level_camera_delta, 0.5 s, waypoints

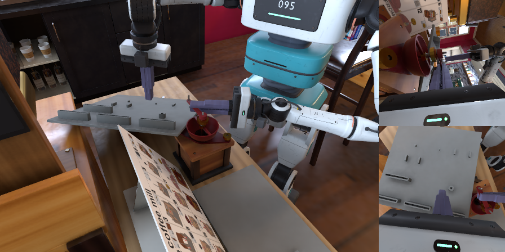R -139 443 650, -7 100 3, 98 8 -20, 0. L 0 474 628, -100 -2 8, 2 -100 2, 4. Base. Camera 1455, -2 66 75, 100 3 0

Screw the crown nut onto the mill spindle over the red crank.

R500489517498520500540 L499501500502498497501 B500500500
